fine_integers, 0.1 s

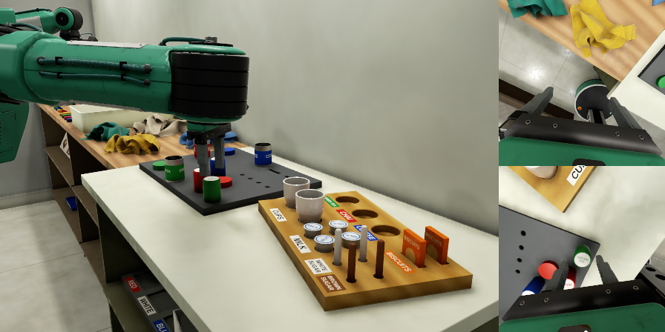R 426 -385 101, 1 -1 -100, -98 -18 -1, 55. L 517 288 241, 0 0 -100, 0 -100 0, 110. Base. Camera -272 -1045 378, 75 60 -28, 62 -79 -2
42565,-38453,10067,24174,-20052,183,5477,51700,28762,24075,31414,1,-40,11000,0,0,0

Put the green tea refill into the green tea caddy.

42343,-38063,9574,24194,-20059,116,5477,51687,28751,24085,31419,2,-19,11000,0,1,-2
